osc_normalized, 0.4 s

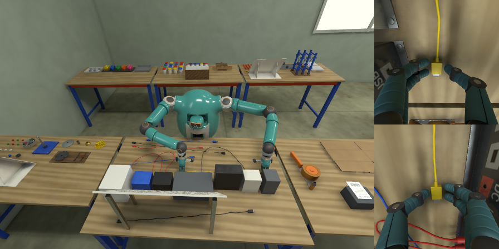R 470 -103 881, 2 -2 -100, 100 1 2, 29, tips 0 -23 145, 12 22 147, -12 23 147. L 463 478 881, 3 8 -100, -100 9 -2, 29, tips 0 24 146, 12 -23 147, -12 -22 146. Base. Camera 1272 28 1966, -78 -8 -63, -7 100 -4

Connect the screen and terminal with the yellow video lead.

[0.002, 0.001, -0.021, 0.000, 0.000, 0.000, 0.58, 0.000, 0.009, -0.001, 0.000, -0.011, 0.000, 0.000, -0.017, 0.003, 0.002, -0.001, -0.019, 0.000, 0.000, 0.000, 0.58, 0.000, -0.019, 0.000, 0.000, 0.016, -0.001, 0.000, 0.013, 0.000, 0.000, 0.000, 0.000]
